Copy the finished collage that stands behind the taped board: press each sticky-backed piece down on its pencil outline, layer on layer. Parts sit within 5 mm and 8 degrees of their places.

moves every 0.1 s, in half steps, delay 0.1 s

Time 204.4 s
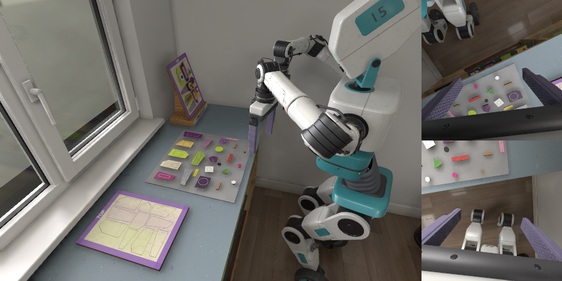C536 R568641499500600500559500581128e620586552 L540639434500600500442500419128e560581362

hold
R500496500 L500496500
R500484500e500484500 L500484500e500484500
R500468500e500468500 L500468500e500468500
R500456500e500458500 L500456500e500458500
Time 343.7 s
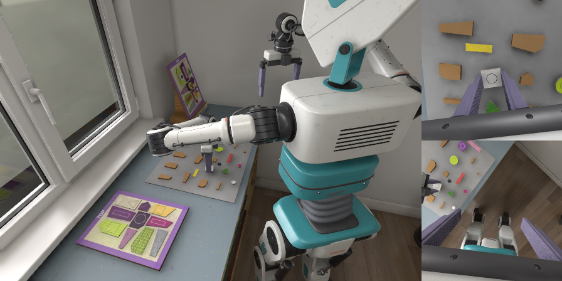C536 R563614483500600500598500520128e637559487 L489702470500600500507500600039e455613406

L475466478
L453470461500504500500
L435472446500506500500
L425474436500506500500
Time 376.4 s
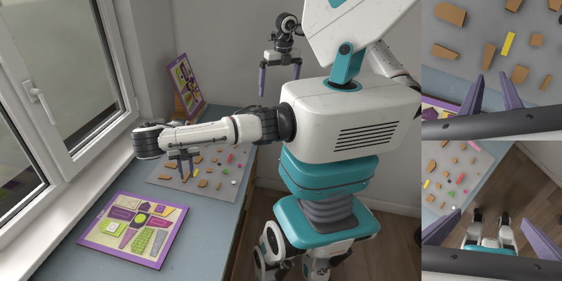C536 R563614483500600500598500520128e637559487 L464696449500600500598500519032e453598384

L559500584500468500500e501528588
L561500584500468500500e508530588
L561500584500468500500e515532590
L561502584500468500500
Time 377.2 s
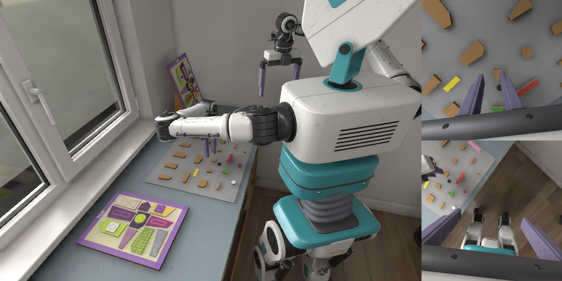C536 R563614483500600500598500520128e637559487 L493696490500600500575500566032e460612425

L561504584500468500500
L561504584500468500500
L558504586502468501500
L558506586502470501500
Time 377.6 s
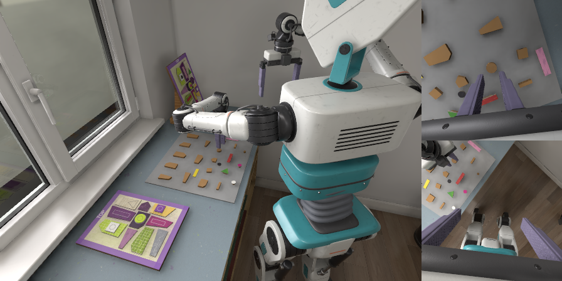C536 R563614483500600500598500520128e637559487 L505696507500600499559501581032e473616444

L556506581502470501500
L552504573502472501500
L539504559504480501500
L526502541504486501500
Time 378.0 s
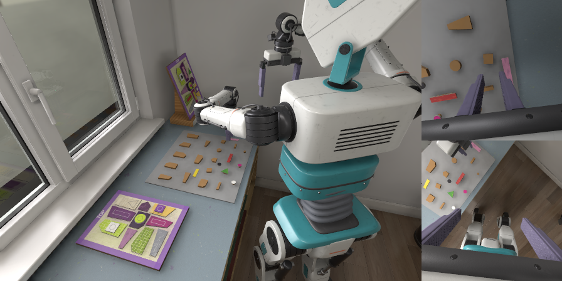C536 R563614483500600500598500520128e637559487 L519698527500600499536501593032e492618459

L513502520
hold
hold
L498500499500500500500
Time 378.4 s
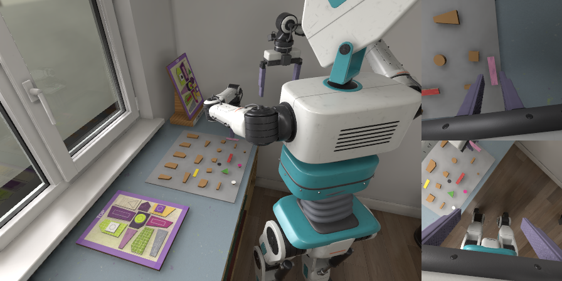C536 R563614483500600500598500520128e637559487 L523698532500600500530500595032e499618462

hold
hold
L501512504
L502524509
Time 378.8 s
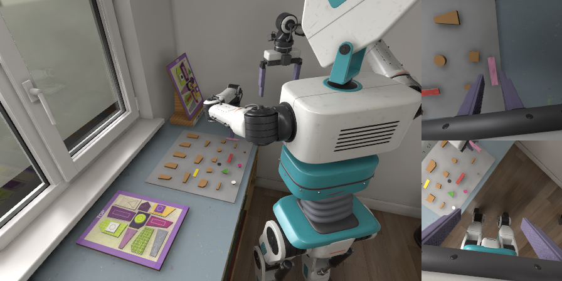C536 R563614483500600500598500520128e637559487 L523698532500600500530500596032e499618462

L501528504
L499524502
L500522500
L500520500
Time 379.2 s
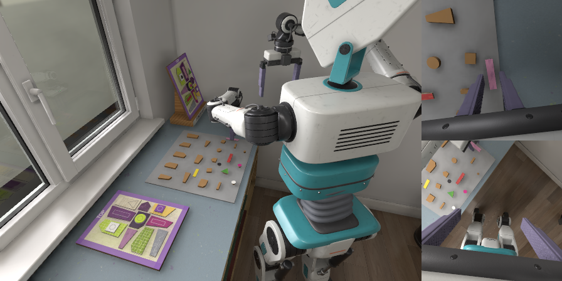C536 R563614483500600500598500520128e637559487 L523703533500600500530500595032e502620463

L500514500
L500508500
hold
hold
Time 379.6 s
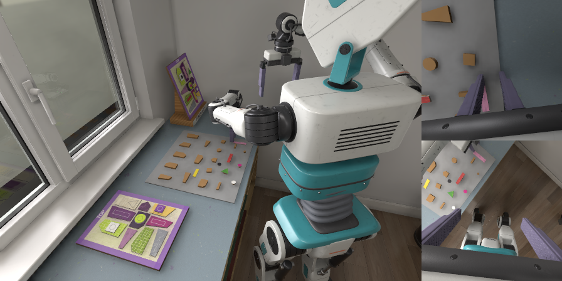C536 R563614483500600500598500520128e637559487 L523706533500600500530500595032e503621463

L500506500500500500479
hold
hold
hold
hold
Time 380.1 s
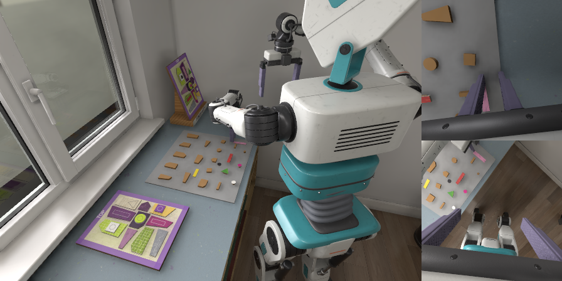C536 R563614483500600500598500520128e637559487 L523706533500600499530501595018e504621463

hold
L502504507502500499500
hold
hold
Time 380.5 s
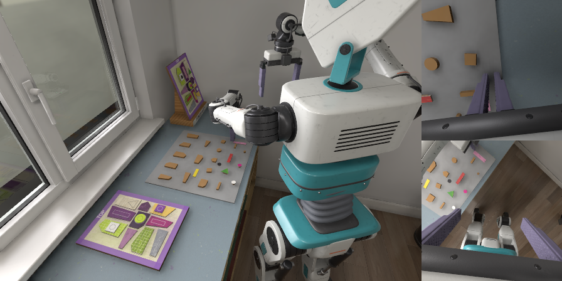C536 R563614483500600500598500520128e637559487 L523706533500600499530501595012e504621463

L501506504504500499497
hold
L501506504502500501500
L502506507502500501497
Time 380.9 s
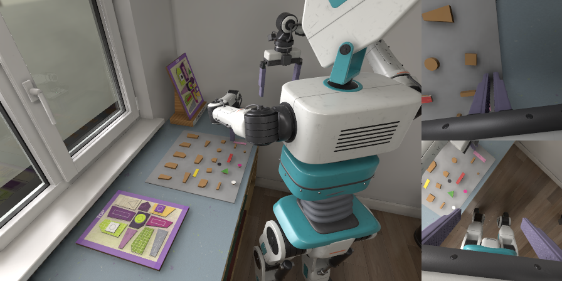C536 R563614483500600500598500520128e637559487 L523706532500600499530501595008e503621463

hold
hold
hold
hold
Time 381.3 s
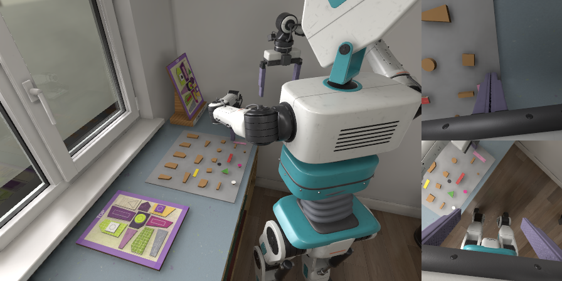C536 R563614483500600500598500520128e638559487 L523707533500600500530500595001e503621463

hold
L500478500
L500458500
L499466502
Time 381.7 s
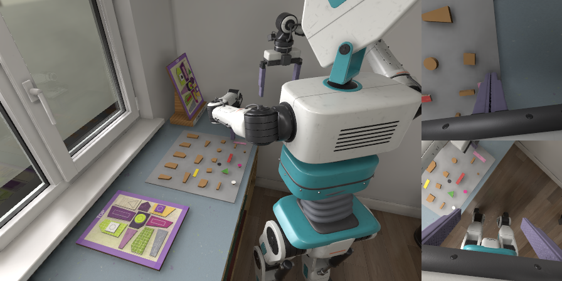C536 R563614483500600500598500520128e637559487 L523704533500600500530500595001e502621463

L503484497500500500531
L520482481
L535478464
L541490458498498499500
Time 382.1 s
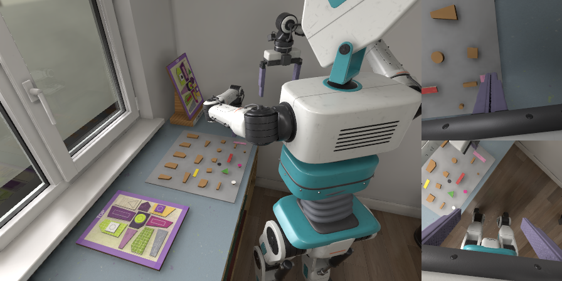C536 R563614483500600500598500520128e637559487 L526698531500600501530499595002e499618462

L539502459
L526506476
hold
hold
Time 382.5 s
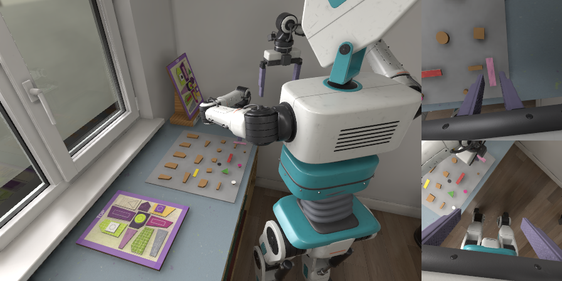C536 R563614483500600500598500520128e637559487 L533698524500600500529500596032e495619460

L500500500
L500502500
L500512500
L500524500500502500500
L500526500
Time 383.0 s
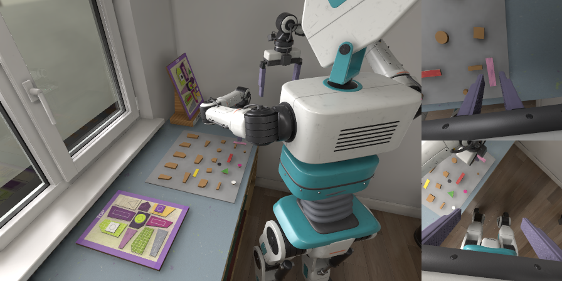C536 R563614483500600500598500520128e637559487 L533699524500600500529500596032e495620460

L500524500
L500522500
L500520500
L500514500
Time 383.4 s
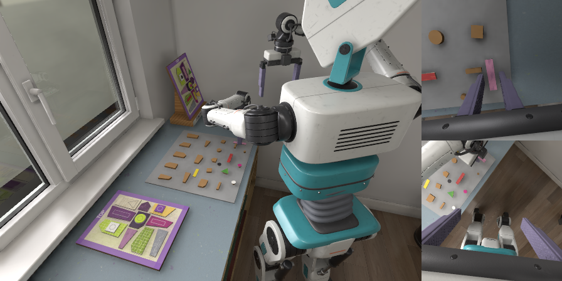C536 R563614483500600500598500520128e637559487 L533705524500600500530500595032e497622460

L500506500
L500502500
L500500500500500500479
L500500500
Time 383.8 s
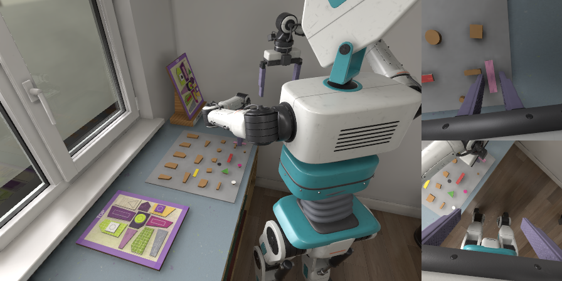C536 R563614483500600500598500520128e637559487 L533707524500600500530500595032e497623460

hold
hold
hold
hold
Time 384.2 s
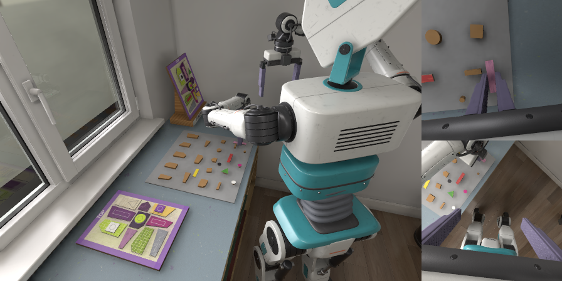C536 R563614483500600500598500520128e637559487 L533707524500600500530500595015e497623460

hold
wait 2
L500478500
L500460500
L500468500
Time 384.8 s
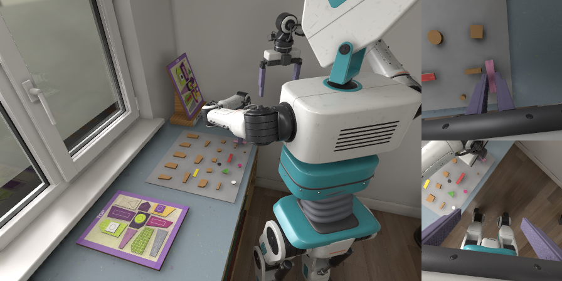C536 R563614483500600500598500520128e637559487 L533703524500600500530500595015e497622460

L497482497500500500500
L487480488
L472474475
L450474456e435480464
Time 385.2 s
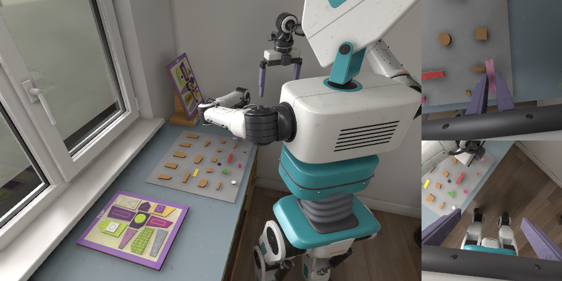C536 R563614483500600500598500520128e637559487 L531698522500600500530500595015e493620459

L432476441
L422480431
L419482428
L419482428
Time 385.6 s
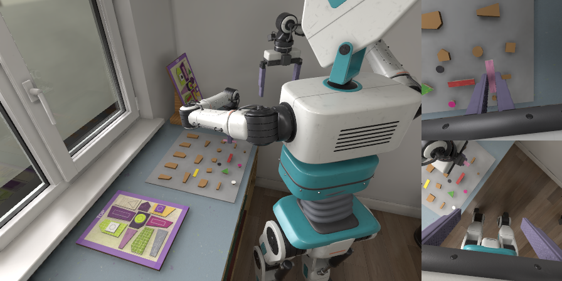C536 R563614483500600500598500520128e638559487 L515693509500600501530499595015e477616448

L421482429
L421486429
L419488428
L419488428
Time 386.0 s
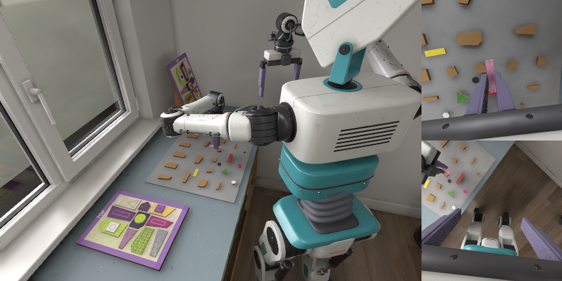C536 R563614483500600500598500520128e638559487 L497689493500600501530499595015e463612430

L419490428
L419492428
L419494428
L419496428
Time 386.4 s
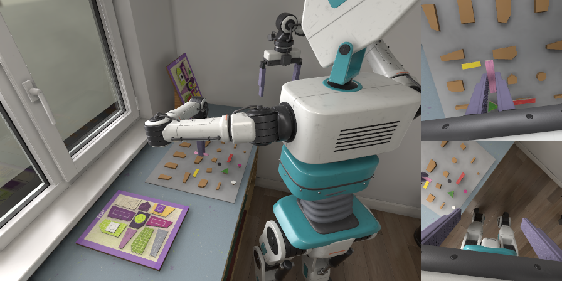C536 R563614483500600500598500520128e638559487 L479687477500600501530499595015e455606409

L419500428
L419502428
L419504428
L419506428
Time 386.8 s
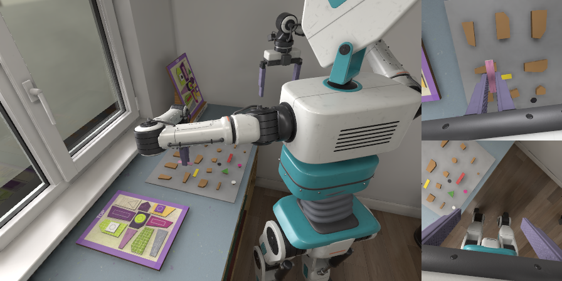C536 R563614483500600500598500520128e638559487 L461687461500600500530500595015e453600391

L419508428
L419510428
L419512428
L418514430
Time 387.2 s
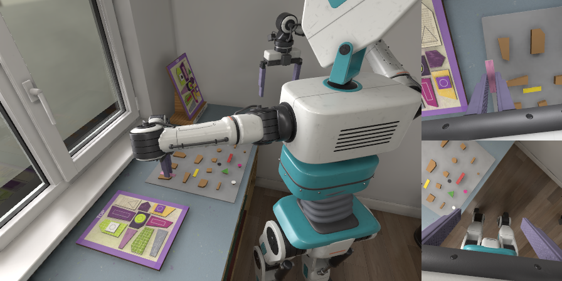C536 R563614483500600500598500520128e638559487 L442689445500600500530500595015e454593377

L421516429e508490471
L421518429500502500500e507496477
L418518430e504500487
L418520430
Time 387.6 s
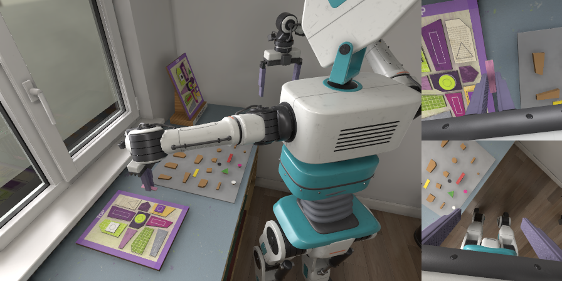C536 R563613483500600500598500520128e638559487 L424693429501600500531499595015e456590371

L420520431
L425520434
L432520441
L447516453
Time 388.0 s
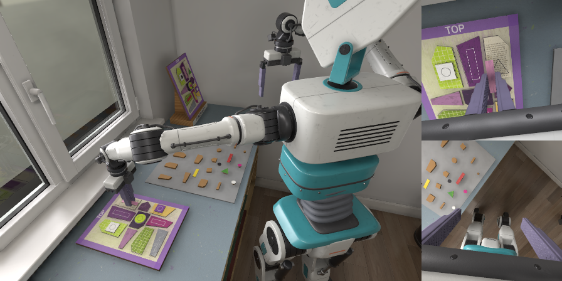C536 R563614483500600500598500520128e638559487 L407697414501600500531499595015e456591371

L461510468
L480504484499500502500
hold
hold
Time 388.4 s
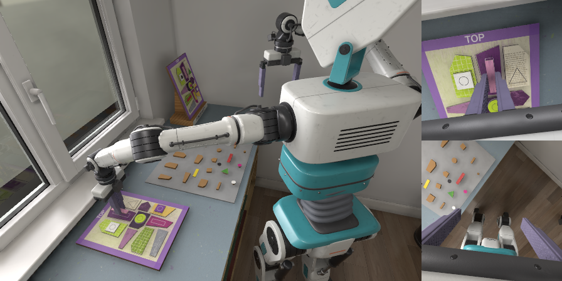C536 R563614483500600500598500520128e638559487 L400699408500600500531499595015e455593374

hold
L501514498
L501524498
L501522498
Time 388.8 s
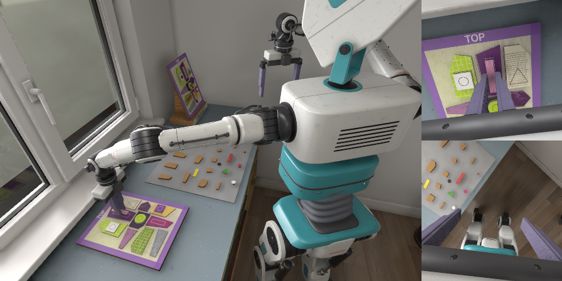C536 R563614483500600500598500520128e637559487 L400701407500600500531500595015e455593375

L500514500
L500508500
L500506500500500500510
L500504500500500500506
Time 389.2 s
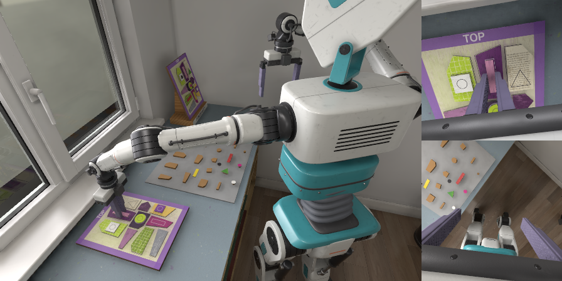C536 R563614483500600500598500520128e637559487 L400704407500600500531500595015e455595377

hold
hold
hold
hold
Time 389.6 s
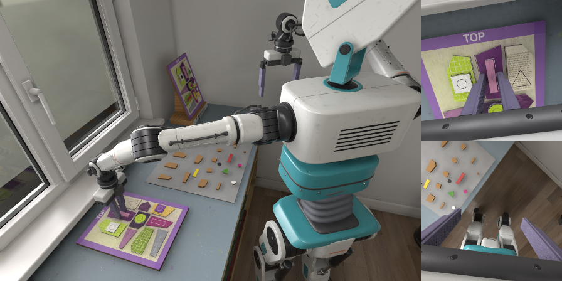C536 R563614483500600500598500520128e637559487 L400704407500600500531500595025e455595377

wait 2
L499492502
L499484502
L497486503
L497494503
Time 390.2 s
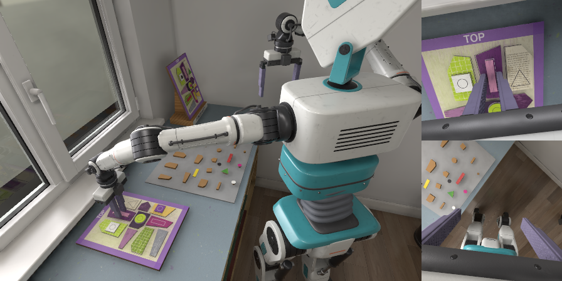C536 R563614483500600500598500520128e637559487 L400702407500600500531500595021e455594376

L497500503
hold
hold
L500500500500500500479
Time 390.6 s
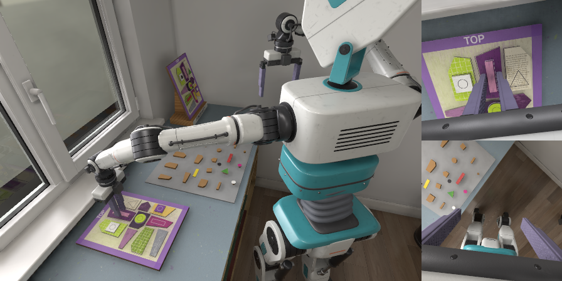C536 R563614483500600500598500520128e637559487 L399702408500600500531500595021e455594376

hold
hold
hold
hold
L500506500
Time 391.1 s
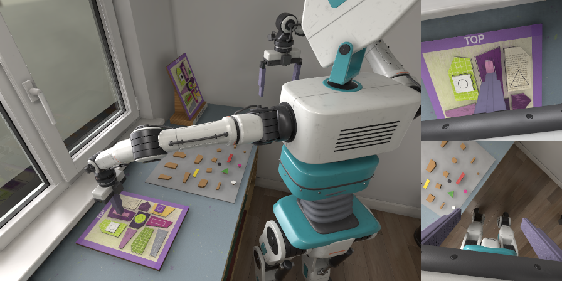C536 R563614483500600500598500520128e637559487 L399702408500600500531500595000e455594376

L500512500
L500516500
L500516500
L500518500
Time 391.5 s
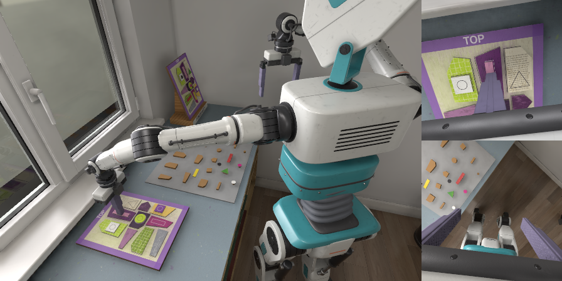C536 R564614483500600500598500520128e637559487 L399703408500600500531500595000e454595377

hold
hold
L500500500
L504482501500502500531
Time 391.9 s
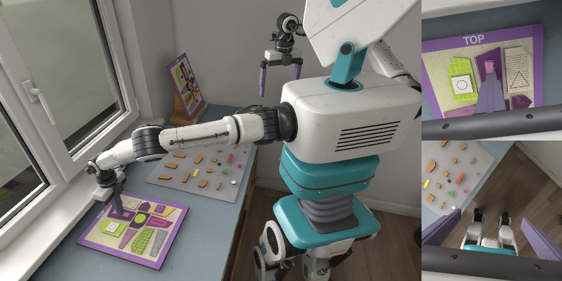C536 R564614483500600500598500520128e637559487 L399703408500600500531500595000e454595378

L516470511500506500500
L533470522500514500500
L557480540500524500500
L576490553500530500500e507490475
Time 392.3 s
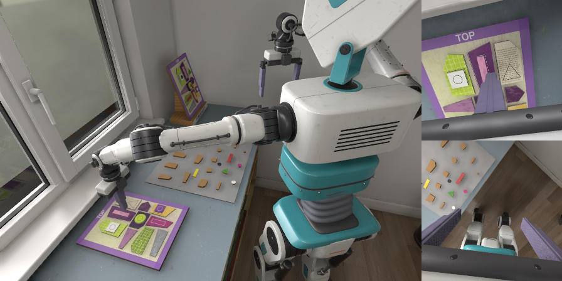C536 R564614483500600500598500520128e637559487 L405698412500600500538500592000e456592373

L586494561500534500500
L588494563501534498500
L588496561501534498500
L590498564501536498500
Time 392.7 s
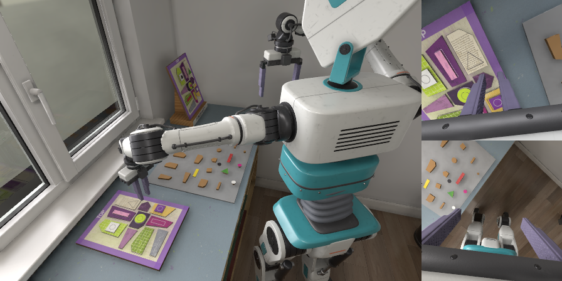C536 R563614483500600500598500520128e637559487 L424696425500600500561500579031e457590370

L590498564500536500500
L590496564500534500500
L590498562501534498500
L590500562501534498500
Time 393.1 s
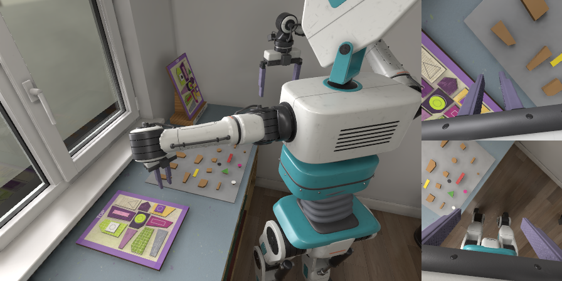C536 R563614483500600500598500520128e637559487 L444695439499600500580500560031e456591373

L590500562501534498500
L590500564501536498500
L588502563500536500500
L590502564500534500500
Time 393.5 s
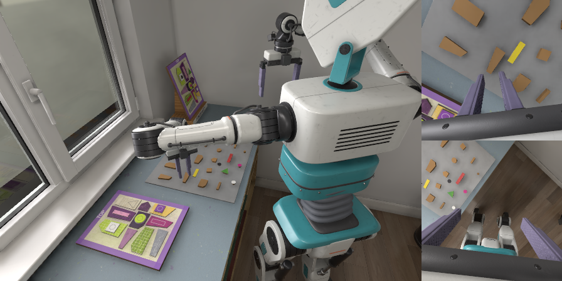C536 R563614483500600500598500520128e637559487 L464695453500600500593500536031e453597383

L590504562501534498500e499532575
L588504563501534498500e505532583
L588504563500534500500e510532586
L590504562500534500500e517530590
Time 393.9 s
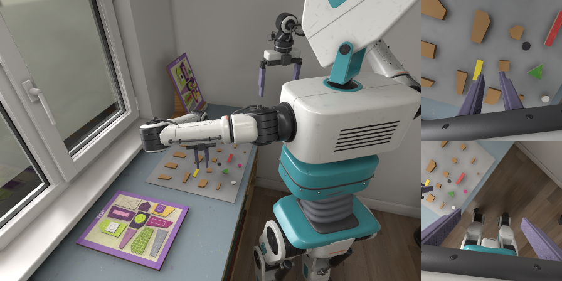C536 R563614483500600500598500520128e637559487 L484696467500600500600500510031e453605400

L590506564500536500500
L588506563500534500500
L585506558501532498500
L576504553502530499500
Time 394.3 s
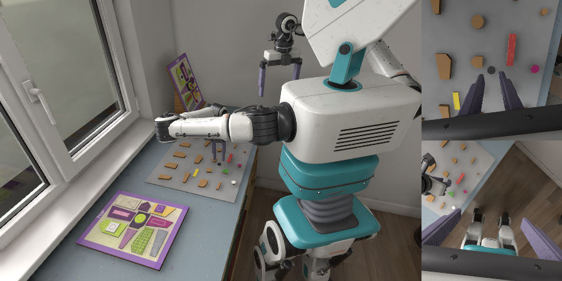C536 R563614483500600500598500520128e637559487 L502697480500600499599500486031e459612421

L559504542502524501500
L542504529500516500500
L521502514501508498500
hold
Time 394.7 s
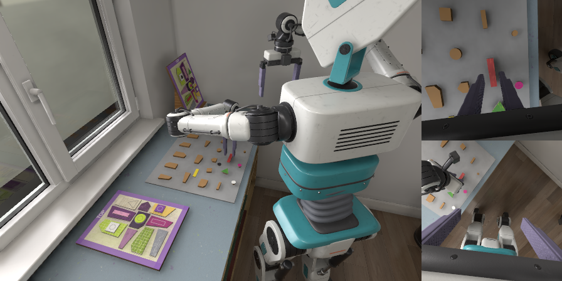C536 R563614483500600500598500520128e637559487 L516698489500600499594500467031e466615435

hold
hold
L500512500
L498524501
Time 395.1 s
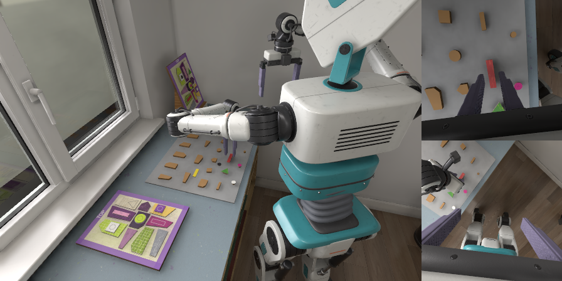C536 R563614483500600500598500520128e637559487 L516698490501600500594500467031e467616435

L498528501
L500524500
L500522500
L500518500
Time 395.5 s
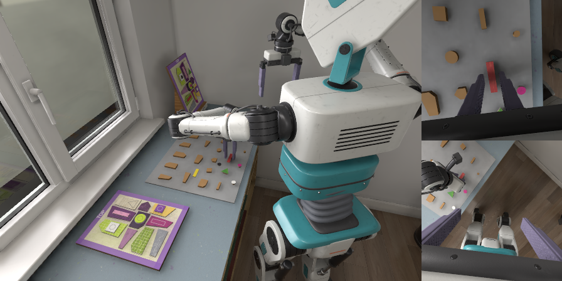C536 R563614483500600500598500520128e637559487 L516704490501600500594499467031e467618435

L502512501
L500508500
hold
hold
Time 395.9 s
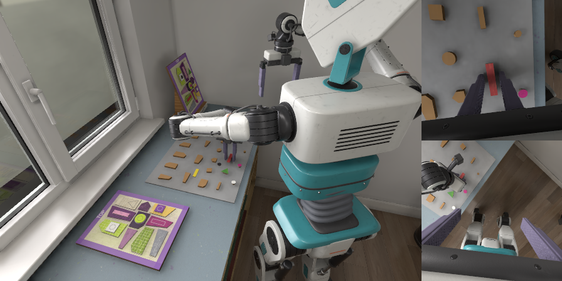C536 R563614483500600500598500520128e637559487 L516707490501600500594499467031e468619435

L500500500500500500479
hold
hold
hold
hold
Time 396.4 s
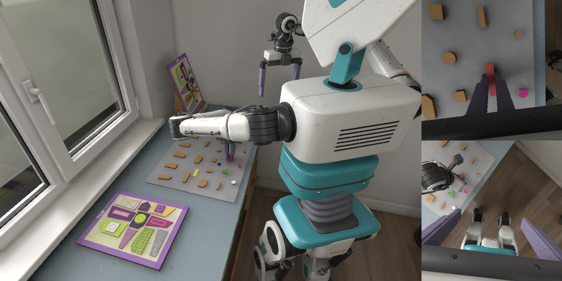C536 R563614483500600500598500520128e637559487 L516707490501600500594499467014e468619435

hold
L500500500500500500496
L500500500500500500505
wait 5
L500478500500500500506
L500460500
L500466500
L499482498
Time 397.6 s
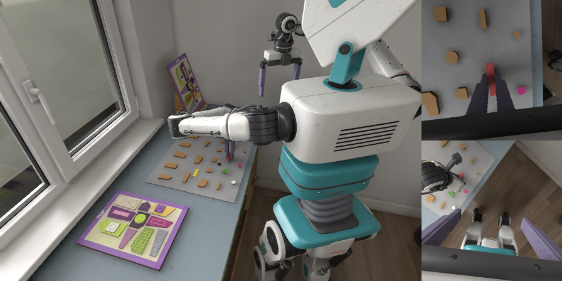C536 R563614483500600500598500520128e637559487 L516702490501600500594500467014e467617435

L489480486
L477472472
L459470448500498500500
L444472429
